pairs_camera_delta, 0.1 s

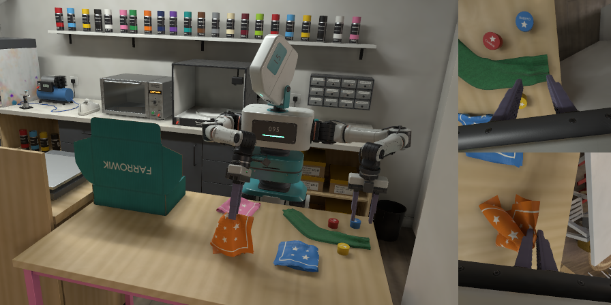R 14 212 1233, -16 98 -9, -30 -14 -95, 8. L 490 243 1365, -3 95 31, 96 11 -24, 50. Base. Camera 747, 4 -95 -32

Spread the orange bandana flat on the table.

R: position x=+0 y=+1 z=-4 rotation rx=-0.5 ry=-3.7 rz=-0.1 grip=-4 | base forward=+0 left=+0 turn_left=+0.0
